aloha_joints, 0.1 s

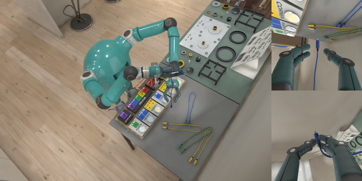R joints 125 47 -37 66 77 -57 -151, 645 -16 627, 74 66 -11, -27 15 -95, 2, tips 0 -9 144, 12 12 147, -12 9 146. L joints 126 64 -114 105 -42 8 60, 584 24 154, 42 -73 -55, 86 50 -1, 35, tips 0 27 146, 12 -25 146, -12 -26 146. Torso joints 441. Base. Camera 920 -509 1475, -39 30 -87, 77 62 -13
[2.205, 1.120, -1.994, 1.825, -0.734, 0.133, 1.047, 0.28, 0.000, 0.027, 0.146, 0.012, -0.025, 0.146, -0.012, -0.026, 0.146, 2.175, 0.815, -0.648, 1.153, 1.339, -0.997, -2.635, 0.02, 0.000, -0.009, 0.144, 0.012, 0.012, 0.147, -0.012, 0.009, 0.146, 0.441, 0.000, 0.000, 0.000]

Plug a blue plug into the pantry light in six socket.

[2.204, 1.121, -1.993, 1.826, -0.734, 0.132, 1.046, 0.28, 0.000, 0.027, 0.146, 0.012, -0.026, 0.146, -0.012, -0.025, 0.146, 2.176, 0.814, -0.648, 1.152, 1.339, -0.997, -2.635, 0.00, 0.000, 0.006, 0.137, 0.012, -0.002, 0.141, -0.012, -0.002, 0.141, 0.441, 0.000, 0.000, 0.000]
